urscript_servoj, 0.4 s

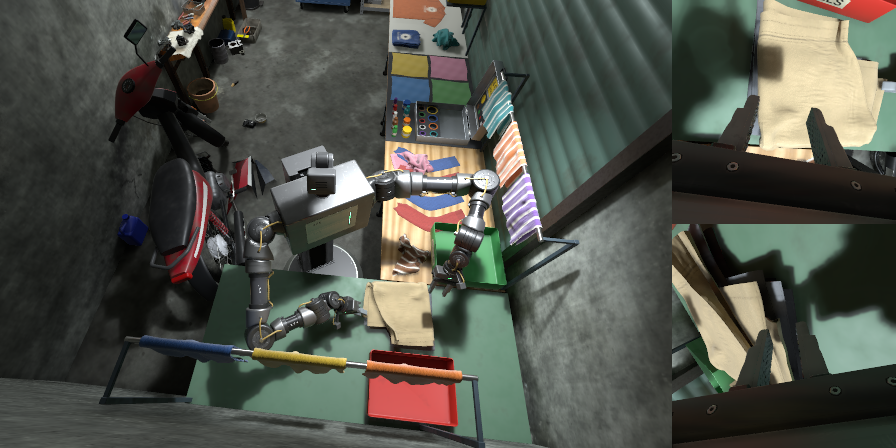R joints 66 27 -100 121 -30 -44 1, 428 16 844, 35 61 -71, -36 -62 -70, 26. L joints 112 61 -112 119 -56 6 -63, 508 309 1006, 27 -36 -89, -56 -81 16, 50. Torso joints 734. Base. Camera 673 -253 2278, -43 22 -88, 42 91 2
servoj([1.1537, 0.4633, -1.7506, 2.1176, -0.5152, -0.7697, 0.0179]) # right
rq_move(195) # right
servoj([1.9578, 1.0727, -1.9599, 2.0747, -0.9732, 0.0960, -1.1072]) # left
rq_move(138) # left
set_torso([0.734])
set_base([0.000, 0.000, 0.0000])

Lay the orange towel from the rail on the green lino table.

servoj([1.2246, 0.5153, -1.7532, 2.2325, -0.5878, -0.7828, 0.1284]) # right
rq_move(186) # right
set_base([0.000, 0.000, 0.0006])
